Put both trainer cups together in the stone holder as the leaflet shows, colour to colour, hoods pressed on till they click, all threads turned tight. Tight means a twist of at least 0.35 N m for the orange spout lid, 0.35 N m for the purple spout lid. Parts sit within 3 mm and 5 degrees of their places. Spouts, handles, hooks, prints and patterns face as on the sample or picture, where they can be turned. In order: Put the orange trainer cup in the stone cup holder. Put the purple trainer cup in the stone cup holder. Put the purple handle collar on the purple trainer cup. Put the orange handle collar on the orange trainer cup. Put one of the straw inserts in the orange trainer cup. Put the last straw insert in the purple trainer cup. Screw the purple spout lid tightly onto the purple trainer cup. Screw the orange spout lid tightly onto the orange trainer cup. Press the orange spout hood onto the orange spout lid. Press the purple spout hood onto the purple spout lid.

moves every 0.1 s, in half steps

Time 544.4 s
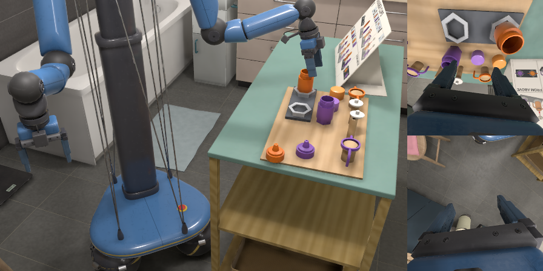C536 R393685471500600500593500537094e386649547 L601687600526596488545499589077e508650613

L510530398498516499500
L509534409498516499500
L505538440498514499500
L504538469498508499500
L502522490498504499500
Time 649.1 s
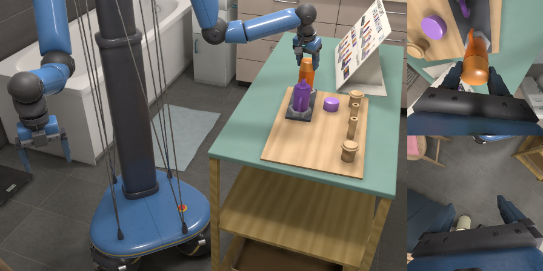C536 R393685471500600500593500537094e386649547 L598692624519596522424500564056e508650614

hold
L500498500
hold
hold
hold
L500502500
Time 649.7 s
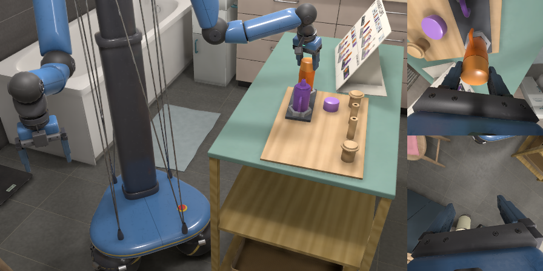C536 R393685471500600500593500537094e386649547 L598692624519596523424500564056e508650614

L499506502
hold
hold
L500500500
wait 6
L498500499500500500519
hold
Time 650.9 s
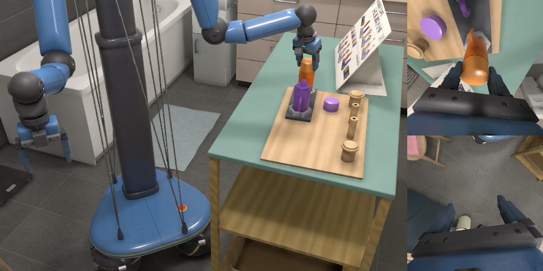C536 R393685471500600500593500537094e386649547 L598693625519596523424500564056e508650614

hold
hold
hold
hold
L500488500
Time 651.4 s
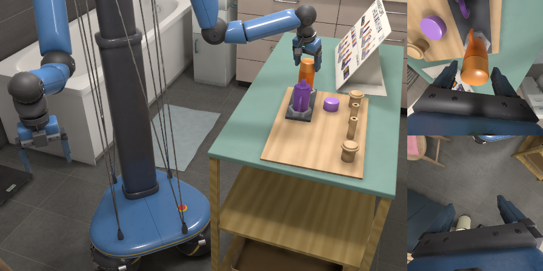C536 R393685471500600500593500537094e386649547 L598693624519596523424500564075e508650614

L500468500
L504444495499500502500
L512424486497498503500
L525434465494496504500
L543470442494496504500
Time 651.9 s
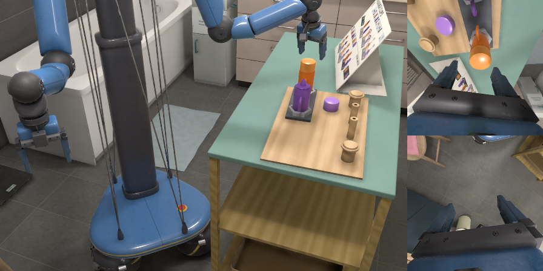C536 R393685471500600500593500537094e386649547 L601678621517596520423500563075e515648613

L553510429496496505500
L555540425496496505500
L550564430494496504500
L541584441492496503500
L530596458492496503500
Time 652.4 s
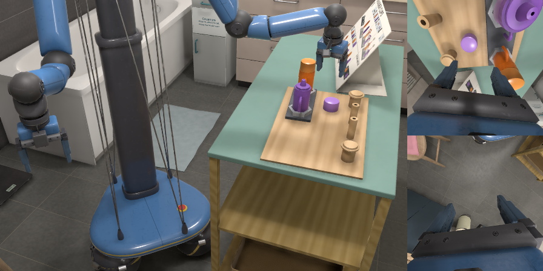C536 R393685471500600500593500537094e386649547 L615691602512598517420499560075e529641606

L518604473492496503500
L509594484495498502500
L503572493496498500500
L501542498
L499518502498500499500
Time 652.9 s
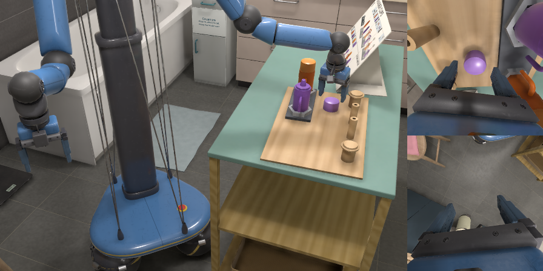C536 R393685471500600500593500537094e386649547 L617712597509599513419500558075e535637605

hold
hold
hold
L501522503
L505542504
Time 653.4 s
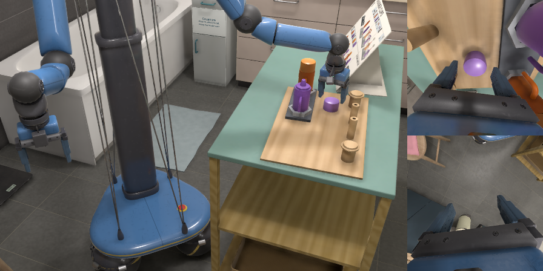C536 R393685471500600500593500537094e386649547 L617715598509599512419500558075e536636605

L504544506
L504536506
L503520503
L500506500
hold
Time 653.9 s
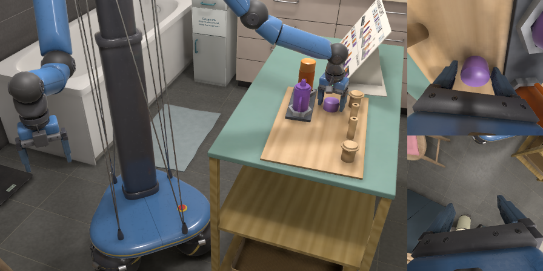C536 R393685471500600500593500537094e386649547 L619723599509599512419500558075e541633604

hold
L500498500499500502473
hold
L499500502500500500500
hold
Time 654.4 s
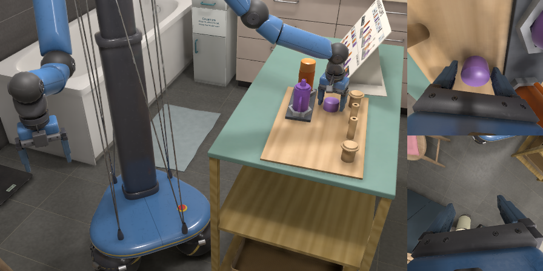C536 R393685471500600500593500537094e386649547 L618723599509599512419500558075e541632604

hold
hold
hold
hold
L501496498
L503480499
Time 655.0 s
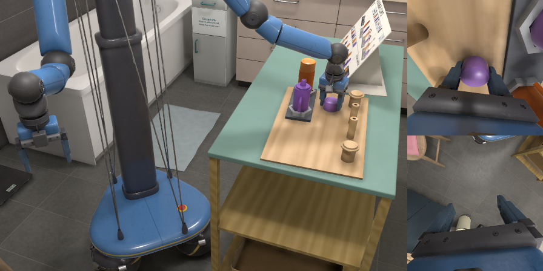C536 R393685471500600500593500537094e386649547 L618722599509599512419500558056e541633604

L500460500503502499500
L497432501503506497500
L492410499506508496500
L486398498507510494500
L478398495506510496500
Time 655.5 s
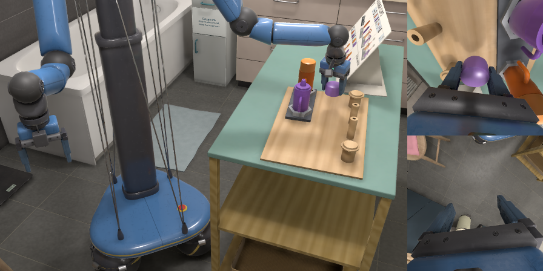C536 R393685471500600500593500537094e386649547 L618705598512598515422501562056e531640605

L467404491508508497500
L453412487508508497500
L434432482506510496500
L417450475507510494500
L407468473507508494500
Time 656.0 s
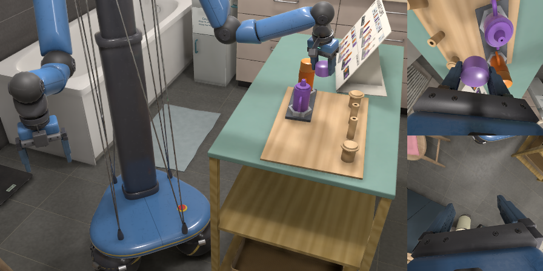C536 R393685471500600500593500537094e386649547 L604682595519596519428501569056e517647605

L409486473506508496500
L430512480505508498500
L458536487503506497500
L481546494
L494544498
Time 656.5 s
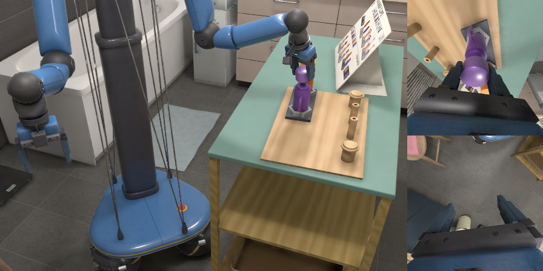C536 R393685471500600500593500537094e386649547 L586685589524594522433500574056e501651607

L500526500
hold
hold
hold
hold
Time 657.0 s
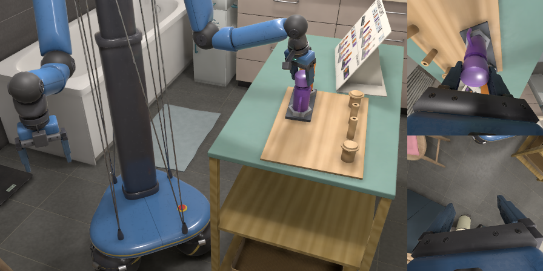C536 R393685471500600500593500537094e386649547 L586689589524595522433500574056e500652607

L500506500
L500512500
L500512500
L500510500
L503506503
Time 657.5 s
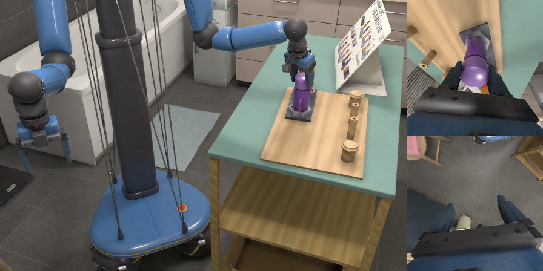C536 R393685471500600500593500537094e386649547 L586691589524595522433500574056e500652608

L506502507499500502500
L507500505492500508500
L503502503487500516500
L501506503484500517500
L502506501486500514500
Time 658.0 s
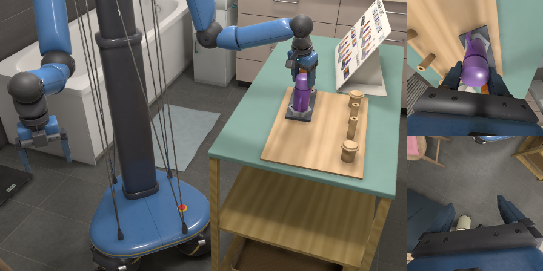C536 R393685471500600500593500537094e386649547 L587692590515598514433500574056e504651608

L498504499492500510500
L497502497
L498502499
hold
L500500500
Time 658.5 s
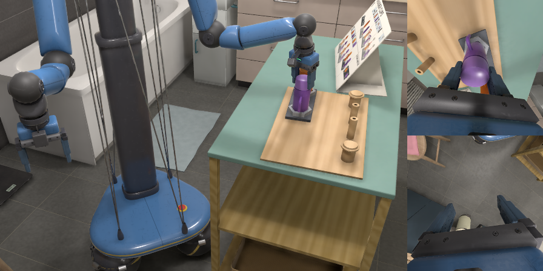C536 R393685471500600500593500537094e386649547 L587693590511599510433500574056e505651608

hold
L500502500
L500512500
L500522500
L500532500
L500540500
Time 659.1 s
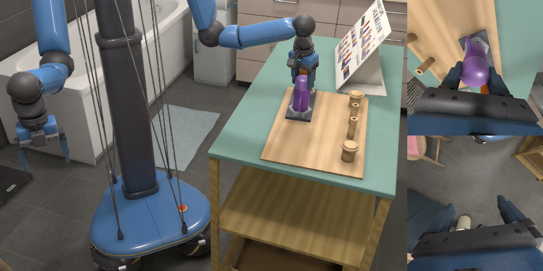C536 R392685471500600500593499537094e386649547 L587694590512599510433501574056e506650608

L500542500
hold
L500530500
L500516500
L500504500
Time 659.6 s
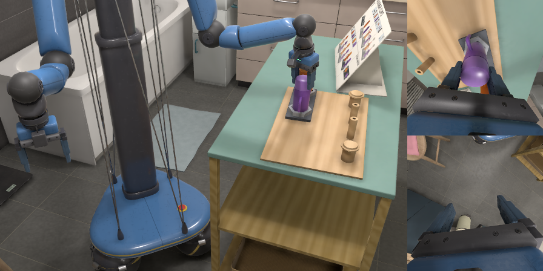C536 R393685471500600500593500537094e386649547 L587694590511599510433500574056e506651608

L500494500
hold
L497494501
hold
hold
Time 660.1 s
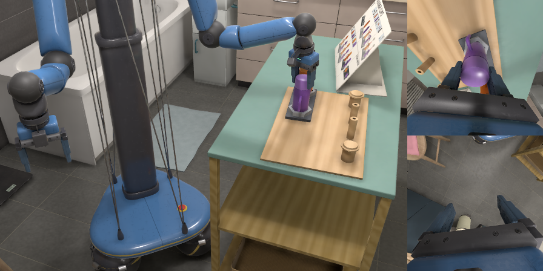C536 R393685471500600500593500537094e386649547 L586693590511599510433500574056e505651608

hold
hold
L502504501
L500506500
hold
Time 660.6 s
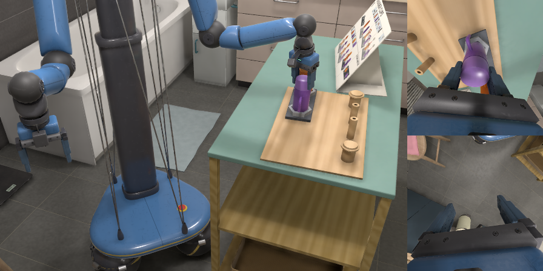C536 R393685471500600500593500537094e386649547 L587693590511599510433500574056e505651608

hold
hold
hold
L500500500500500500519
hold
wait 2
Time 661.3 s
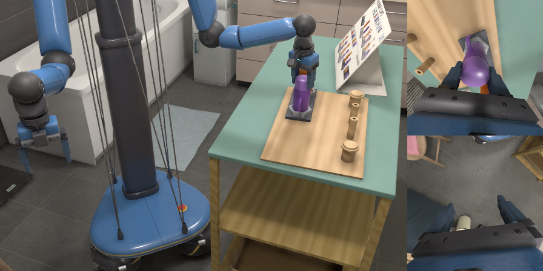C536 R393685471500600500593500537094e386649547 L587693590511599510433500574062e505651608

hold
hold
L500496500
L500478500
L497456501
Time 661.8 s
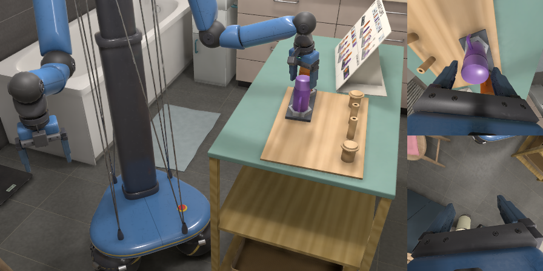C536 R393685471500600500593500537094e386649547 L587692589511599510433500574075e506650608

L488432504500500496500
L472424510497500490500
L446440517497500490500
L430460519497500490500
L437480515499500493500
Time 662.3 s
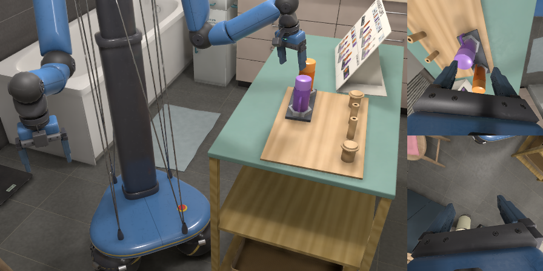C536 R393685471500600500593500537094e386649547 L574675593520598508433507574075e496652610

L459494511500500496500
L481502505
hold
hold
hold
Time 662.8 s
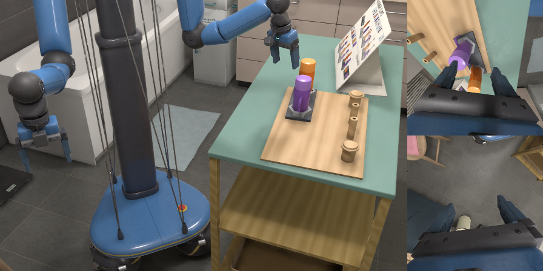C536 R393685471500600500593500537094e386649547 L571675594521597508433508574075e490653612

hold
L499498502
hold
hold
hold
hold
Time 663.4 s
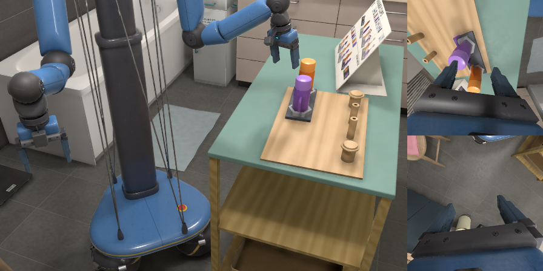C536 R393685471500600500593500537094e386649547 L570675594521597508433508574075e490653612

hold
hold
hold
hold
hold
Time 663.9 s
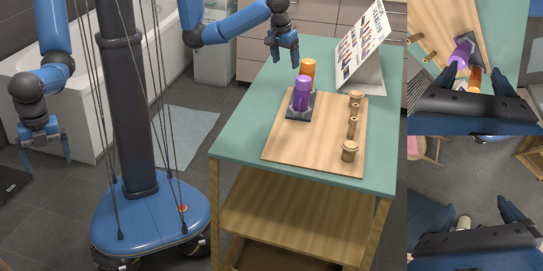C536 R393685471500600500593500537094e386649547 L570675594521597508433508574075e491653612

hold
hold
hold
hold
hold
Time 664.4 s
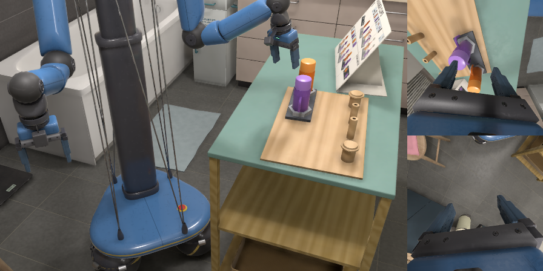C536 R393685471500600500593500537094e386649547 L570675594521597508433508574075e491653612

done
